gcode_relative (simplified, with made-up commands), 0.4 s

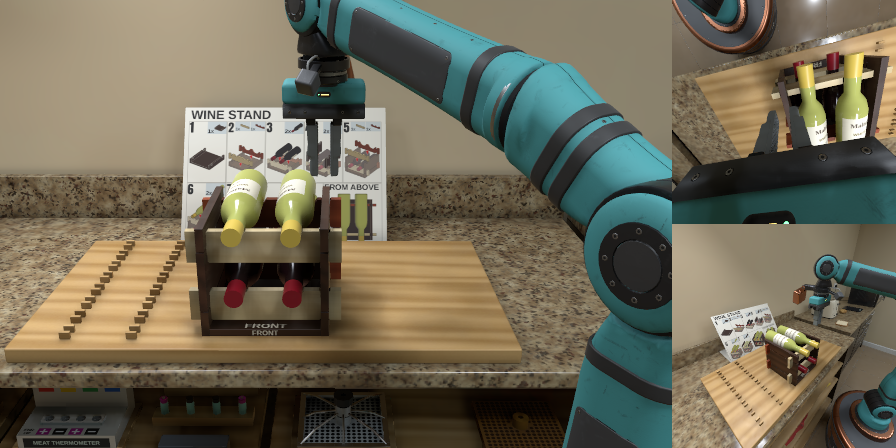R 476 182 1173, 0 0 -100, 18 98 0, 17. Camera -463 342 1450, 92 -17 -36, -19 -98 0

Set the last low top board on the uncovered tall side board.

G91 G1 X-15.6 Y3.1 Z14.9 A0.0 B0.3 C-0.1 S67.2
